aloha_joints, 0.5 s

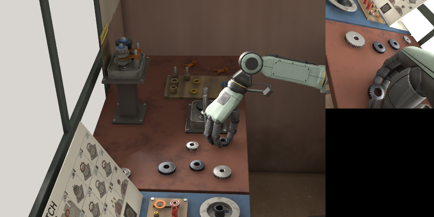R joints -19 -9 111 25 -74 -43, 419 217 19, 0 0 -100, 49 87 0, 32, tips 20 30 148, 31 81 150, 8 80 150, -13 49 80. Torso joints 757. Base. Camera -75 1550 1079, 39 -74 -55, -90 -44 -5
[-0.327, -0.164, 1.945, 0.432, -1.295, -0.743, 0.28, 0.020, 0.030, 0.148, 0.031, 0.081, 0.150, 0.008, 0.080, 0.150, -0.013, 0.049, 0.080, 0.757, 0.000, 0.000, 0.000]

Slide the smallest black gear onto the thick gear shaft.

[-0.327, -0.164, 1.944, 0.433, -1.294, -0.744, 0.12, 0.021, 0.043, 0.146, 0.030, 0.073, 0.149, 0.008, 0.074, 0.148, -0.013, 0.049, 0.076, 0.757, 0.000, 0.000, 0.000]
